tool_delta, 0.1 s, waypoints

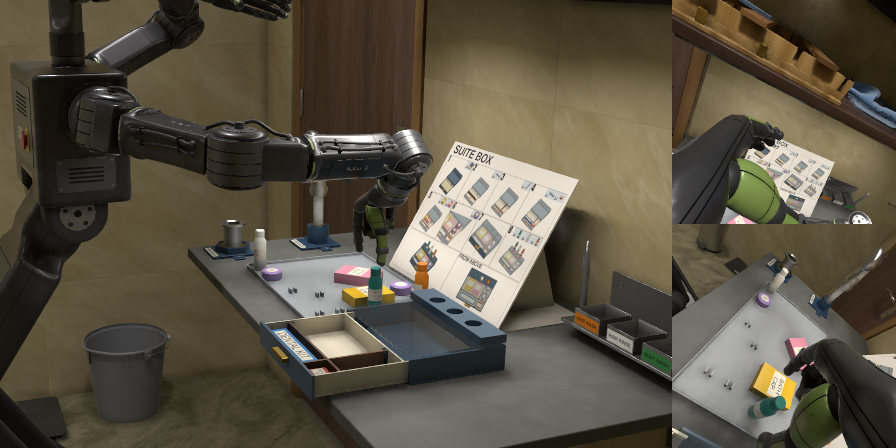R 68 472 1613, 0 100 2, -41 -1 91, 48, tips 15 4 124, 15 90 126, 7 44 74, -10 40 66, -21 39 60. L -138 49 1838, 65 39 -65, -71 2 -70, 96, tips 15 12 123, 21 -106 124, 4 -106 125, -13 -107 122, -28 -104 102. Camera 598, 0 25 97, 100 -2 0

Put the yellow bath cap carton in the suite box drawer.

R459556521501496500500t500499500i500500500m500500500r500500500l499500499 L500501500500500500500
